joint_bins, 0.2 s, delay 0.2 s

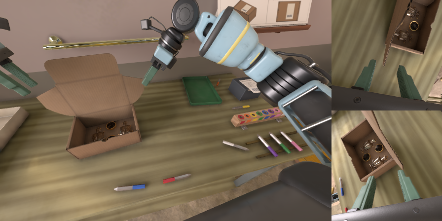R joints 122 30 -66 83 103 -81 -15, 602 -70 208, 7 58 -81, 94 -32 -14, 43. L joints 138 37 -84 59 109 -103 -57, 630 282 227, -5 -28 -96, -99 -8 7, 42. Torso joints 290. Base. Head -17 46. Camera 226 -24 432, 67 -20 -72, -29 -96 0

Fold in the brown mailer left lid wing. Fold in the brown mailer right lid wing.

126 125 132 114 133 123 104 99 128 129 128 129 128 128 129 96 128 128 128 128 128 128
